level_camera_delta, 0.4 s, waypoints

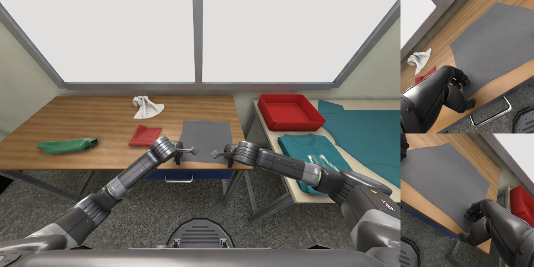R 135 582 326, 0 100 -9, -3 9 100, 40, tips 15 20 124, 21 74 125, 4 75 125, -13 75 122, -27 77 109. L -104 583 342, 0 100 -9, -4 -9 -100, 40, tips 15 -20 124, 21 -75 125, 4 -75 125, -12 -75 122, -28 -77 109. Base. Head 0 49. Camera 1445, 0 76 66, 100 0 0

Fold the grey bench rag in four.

R499506499500500500501t500500500i500500500m500500500r500500500l500500500 L500506499500500500501t500501500i500500500m500500500r500500500l500500500 B500500500
